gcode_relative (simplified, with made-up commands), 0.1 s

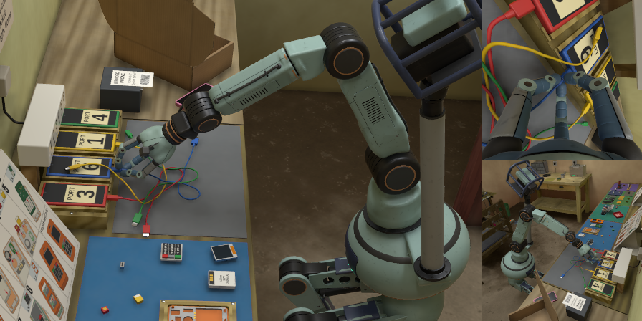R 660 53 50, 71 0 -70, 35 -87 36, 6, tips 0 -10 147, 12 6 145, -8 4 146. Base. Camera 556 1529 1227, -9 -79 -61, -99 5 9

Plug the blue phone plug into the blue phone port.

G91 G1 X-1.0 Y0.0 Z0.0 A0.0 B0.0 C0.0 S20.6
M100 (thumb) 0.0 -2.7 0.9
M100 (index) 2.1 0.8 1.0
M100 (middle) -4.2 2.0 0.9
